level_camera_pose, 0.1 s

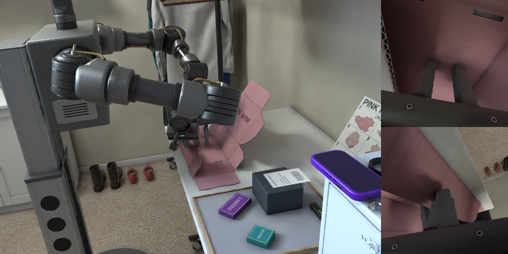R -61 616 1204, 8 83 55, -99 0 14, 0. L -3 654 1282, 6 96 -28, 98 0 20, 26. Base. Camera 1491, -3 41 91, 100 8 0
R485654551508583555401500514000 L499663571506596472598500520026 B500500500

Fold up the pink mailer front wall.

R488655552508584554401500515000 L499666570506596472598500520026
